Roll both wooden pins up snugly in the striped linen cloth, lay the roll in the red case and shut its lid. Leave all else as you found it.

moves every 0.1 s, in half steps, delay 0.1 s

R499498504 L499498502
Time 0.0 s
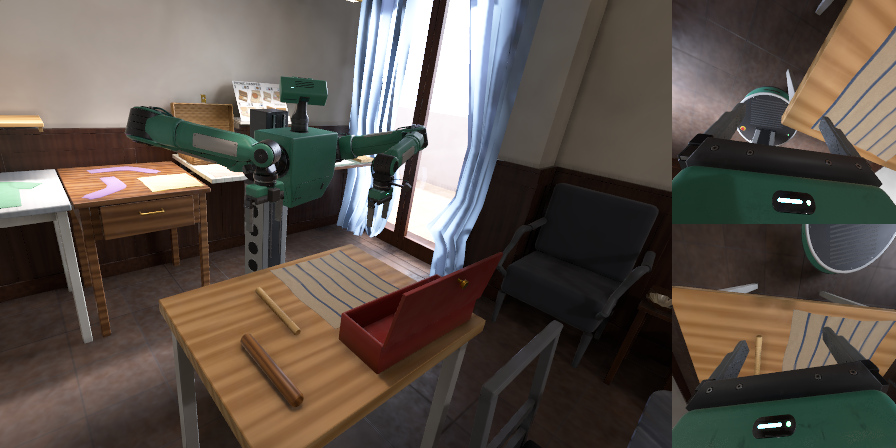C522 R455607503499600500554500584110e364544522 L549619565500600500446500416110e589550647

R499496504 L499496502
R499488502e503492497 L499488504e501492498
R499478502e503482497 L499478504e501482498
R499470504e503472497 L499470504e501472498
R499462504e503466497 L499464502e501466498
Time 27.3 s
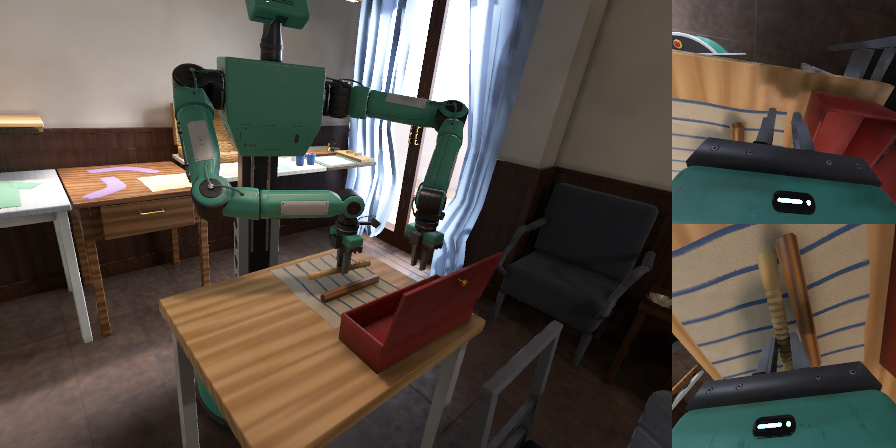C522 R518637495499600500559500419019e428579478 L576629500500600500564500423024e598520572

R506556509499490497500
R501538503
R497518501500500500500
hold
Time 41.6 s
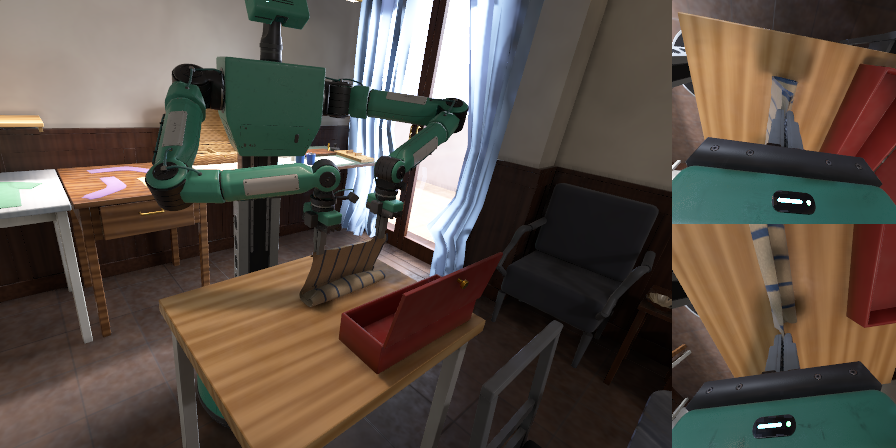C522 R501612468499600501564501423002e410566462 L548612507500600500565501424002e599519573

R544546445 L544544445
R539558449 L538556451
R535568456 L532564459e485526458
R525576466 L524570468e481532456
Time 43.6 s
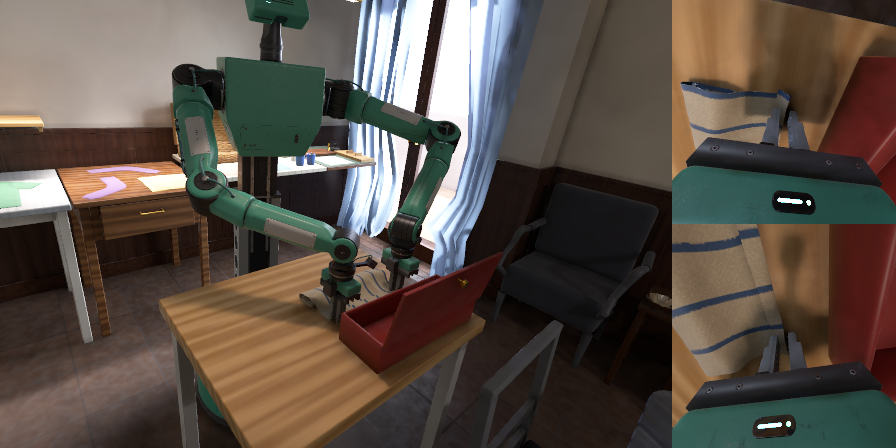C522 R514649453500600500564500423014e425573471 L560648492500600500565500424013e592537559

R498472499 L501476498
R498448496 L498454496
R479428498e477484477 L480438494
R454420500e450488471 L456434494
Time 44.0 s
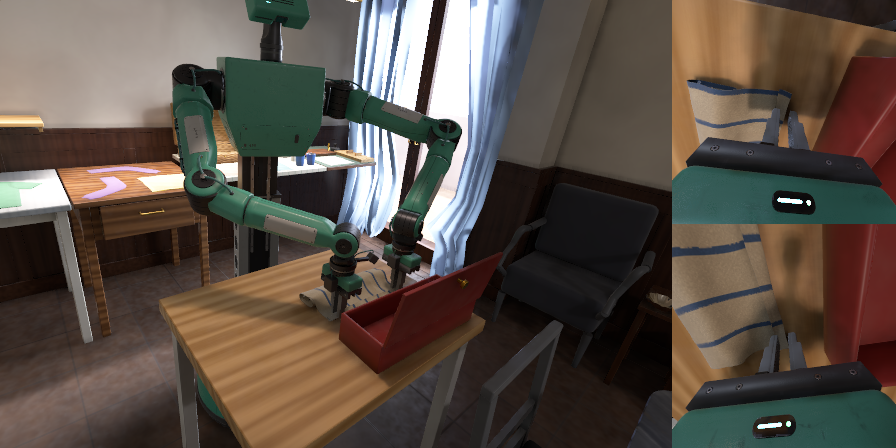C522 R514641452500600500564500423014e421570468 L560642492500600500565500424013e593533560

R424436502 L428454493
R402454502 L406478490e479494452
R392468502 L397490489
R392470503 L400492488
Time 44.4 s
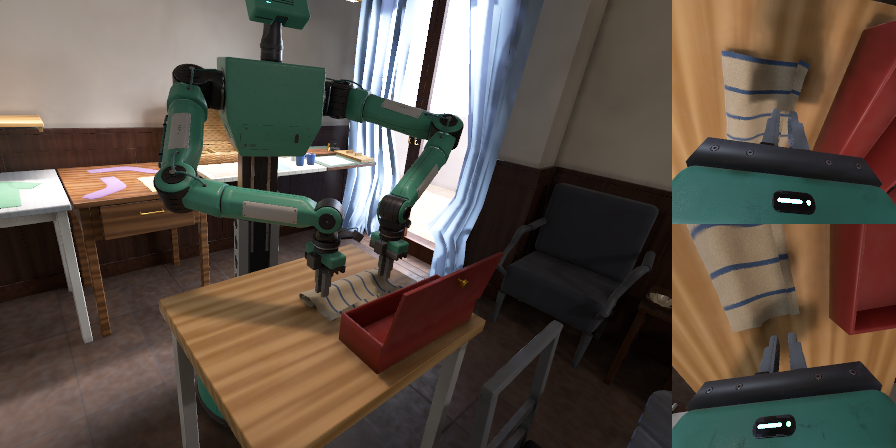C522 R496628452500600500564499423014e401569461 L544633489500600500565500424013e589531552

R393470505 L413496493
R395470506 L430496496
R395472506 L460496499
R395472506
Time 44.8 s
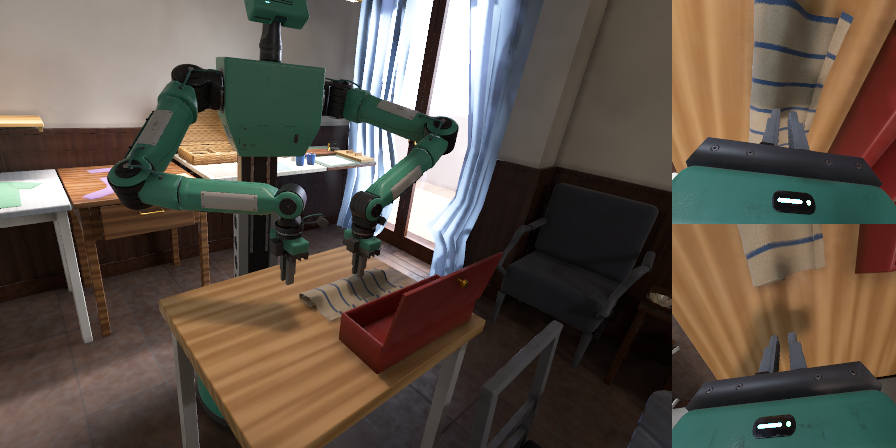C522 R474622453500600500564499423014e378566459 L527633488500600500565500424013e584533544

R400474505
R415476505
R449486504
hold
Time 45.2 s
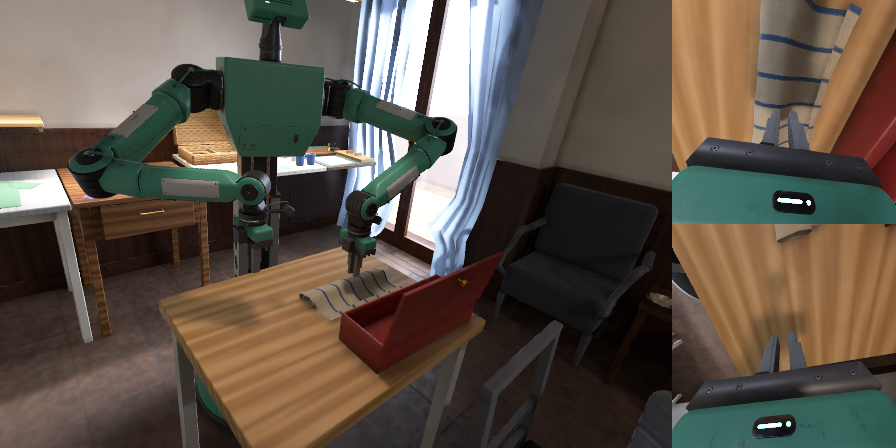C522 R454616454500600500564500423014e361562461 L526633488500600500565500424013e584533544

R499500502 L502500501
hold
hold
R499498502
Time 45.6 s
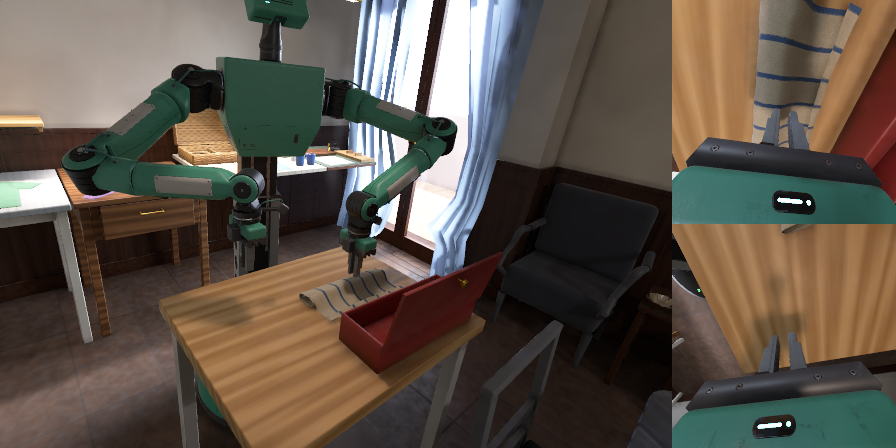C522 R453617454500600500564500423014e361561461 L526633487500600500565500424013e584533544

L498510503
L499532504
L501542506
L501536503
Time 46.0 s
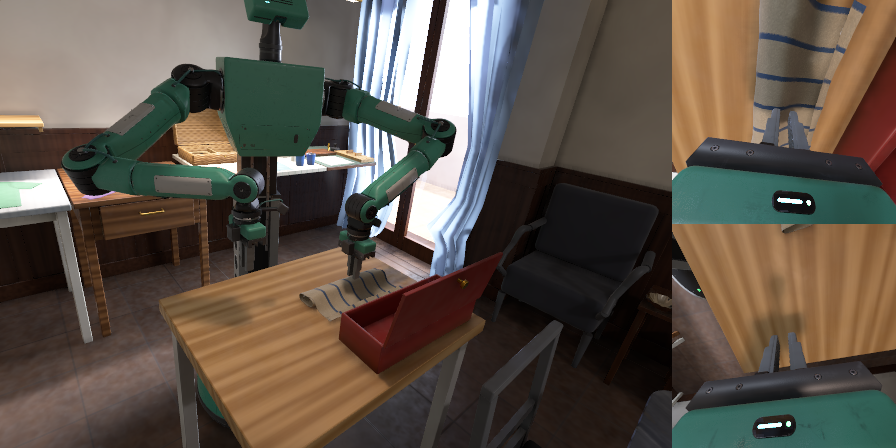C522 R453616454500600500564500423014e361561461 L526638488500600500565500424013e583537543

L494522508
L483508518e496502495
L474506531
L470506538
